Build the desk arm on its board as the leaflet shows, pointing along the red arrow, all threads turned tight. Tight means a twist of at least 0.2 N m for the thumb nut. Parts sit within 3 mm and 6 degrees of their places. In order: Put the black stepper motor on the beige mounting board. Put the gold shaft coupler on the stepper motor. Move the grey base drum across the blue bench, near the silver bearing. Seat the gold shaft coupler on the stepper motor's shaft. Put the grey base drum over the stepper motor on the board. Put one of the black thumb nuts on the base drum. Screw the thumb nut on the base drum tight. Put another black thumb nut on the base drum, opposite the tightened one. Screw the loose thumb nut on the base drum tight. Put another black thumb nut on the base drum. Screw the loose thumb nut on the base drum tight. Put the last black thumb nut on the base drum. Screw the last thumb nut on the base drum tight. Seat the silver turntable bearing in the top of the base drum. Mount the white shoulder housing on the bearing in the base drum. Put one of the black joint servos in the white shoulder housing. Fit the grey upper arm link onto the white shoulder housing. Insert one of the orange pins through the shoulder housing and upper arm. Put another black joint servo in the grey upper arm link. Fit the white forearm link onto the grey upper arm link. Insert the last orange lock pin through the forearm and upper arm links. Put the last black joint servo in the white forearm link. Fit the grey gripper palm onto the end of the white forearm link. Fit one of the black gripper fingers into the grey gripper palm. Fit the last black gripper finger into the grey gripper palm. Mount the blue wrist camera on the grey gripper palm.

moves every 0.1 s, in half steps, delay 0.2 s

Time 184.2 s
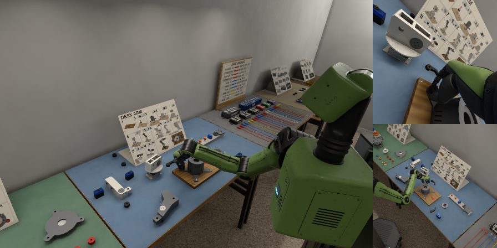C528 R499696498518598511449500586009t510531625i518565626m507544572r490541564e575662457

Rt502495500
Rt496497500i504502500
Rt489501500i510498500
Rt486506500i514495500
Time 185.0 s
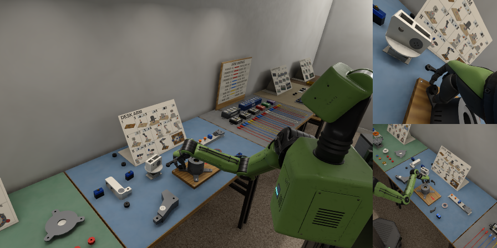C528 R499696498518598511449500586010t500530625i529565626m507544572r490541564e575662457

Rt512508499i494490497
hold
Ri495491497
Rt511508498i494491496
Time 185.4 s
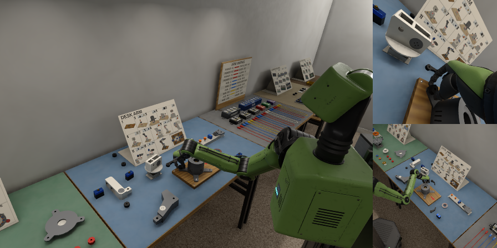C528 R499696498518598511449500586001t501536625i528560626m507544572r490541564e575662457

Rt512509497i493491496
Rt512510497i493490496
Rt513511497i494489496
Ri495488496
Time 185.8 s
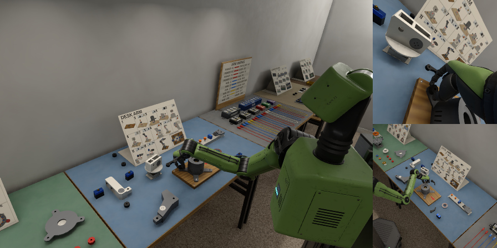C528 R499696498518598511449500586005t505533625i525562626m507544572r490541564e575662457

Rt511513496i496487496
Rt505499500i496500500
Rt504496500i499502500
Rt502495500i500504500
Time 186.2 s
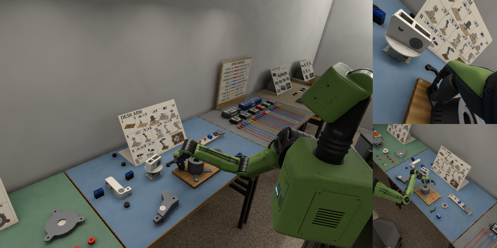C528 R499696499518598511449500586009t511531625i516565626m507544572r490541564e575662457

Rt499497499i503502499
Rt492500499i508500499
Rt487504500i513496500
Rt486507500i513493500
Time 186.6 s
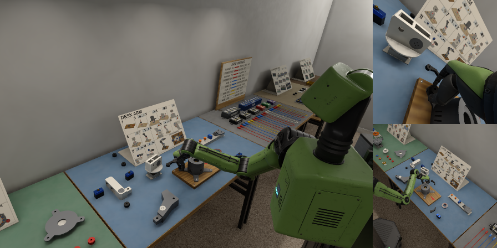C528 R499696498518598511449500586015t514526625i516569626m507544572r490541564e575662457

Rt492508500i507492500
Rt501510500i500490499
Rt508512499i494488497
Rt510512498i493487496
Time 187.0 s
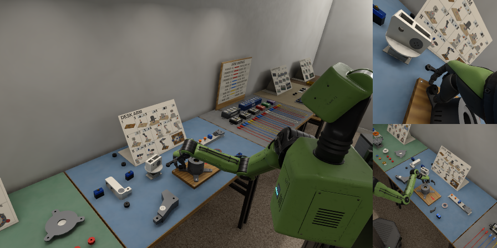C528 R499696498518598511449500586007t499532624i530563626m507544572r490541564e575662457

Rt511508499i494490497
Rt511508499
Rt512508498i495490496
Rt512509498i494490496
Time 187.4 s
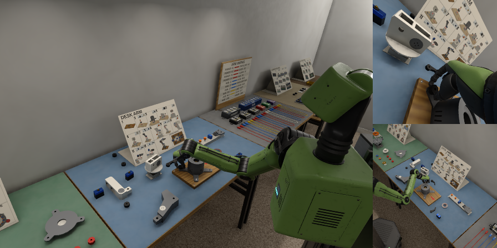C528 R499696498518598511449500586002t501535624i528560626m507544572r490541564e575662457

Rt513510497i493490495
Rt512511497i493489496
Rt511512497i494488496
Rt510512496i496487496
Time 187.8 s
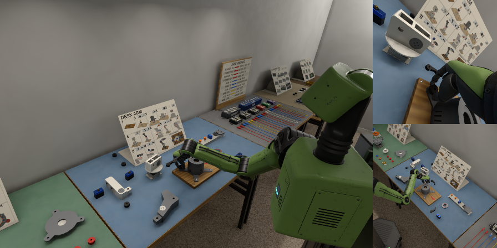C528 R499696499518598511449500586007t507532625i524563626m507544572r490541564e575662457

hold
Rt502497499i498501499
Rt501494500i499504499
Rt500495500i501504499
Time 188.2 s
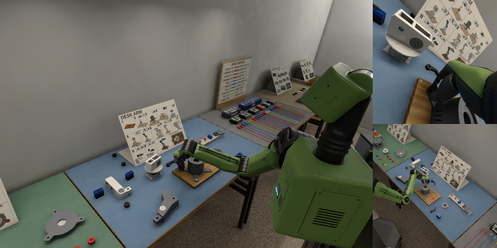C528 R499696498518598511449500586009t514531624i516566626m507544572r490541564e575662457

Rt495498500i506502500
Rt488502500i511498500
Rt485506500i514493500
Rt489508500i510492500
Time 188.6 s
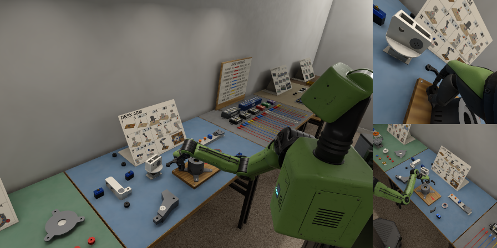C528 R499696498518598511449500586016t513526624i517569625m507544572r490541564e575662457

Rt498509500i503491500
Rt506512499i496489498
Rt510513499i493487497
Rt511508499i494491497
